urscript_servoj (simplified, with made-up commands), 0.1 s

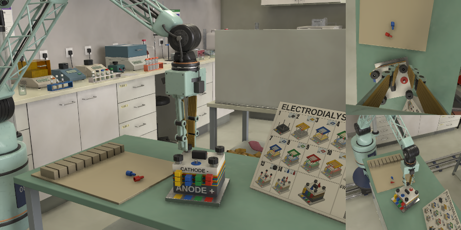R joints 13 36 88 0 56 -165, 845 -183 994, 0 0 -100, 48 88 0, 35. Torso joints 36. Base. Camera 1005 -1465 1397, -15 96 -23, 99 15 -3
servoj([0.2224, 0.6357, 1.5335, 0.0037, 0.9750, -2.8711])
rq_move(204)
set_torso([0.036])
set_base([0.000, 0.000, 0.0000])

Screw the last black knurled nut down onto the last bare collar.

servoj([0.2224, 0.6357, 1.5335, 0.0035, 0.9753, -2.9496])
set_base([0.000, 0.000, -0.0001])
